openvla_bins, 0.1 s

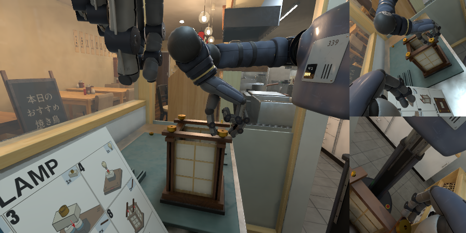R 121 34 452, -2 97 23, 100 1 2, 31, tips 15 24 125, 24 70 126, 6 69 126, -10 40 66, -22 39 60. L -32 -41 147, -2 97 24, -5 24 -97, 20, tips 15 -29 124, 24 -65 125, 6 -64 125, -10 -40 66, -21 -39 60. Base. Camera 380, 2 -97 -24

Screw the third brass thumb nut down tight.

128 128 128 128 89 118 82 128 128 128 128 128 128 128 128 128 128 128 128 128 128 128 128 128 128 128 128 128 54 128 128 128 128 128 128 128 128 128 128 128 128 128 128 128 128 128 128
